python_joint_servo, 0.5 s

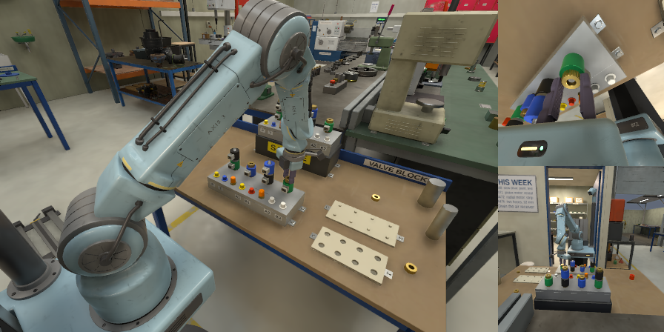R joints 27 45 24 103 -39 44 -147, 571 -91 116, 1 0 -100, -52 -86 0, 27. Torso joints 515. Base. Camera -3 -343 572, 67 50 -55, 60 -80 0
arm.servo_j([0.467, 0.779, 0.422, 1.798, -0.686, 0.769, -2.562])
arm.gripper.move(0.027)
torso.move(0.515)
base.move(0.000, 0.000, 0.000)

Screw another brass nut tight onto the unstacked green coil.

arm.servo_j([0.378, 0.752, 0.300, 1.814, -0.539, 0.728, -2.112])
arm.gripper.move(0.000)
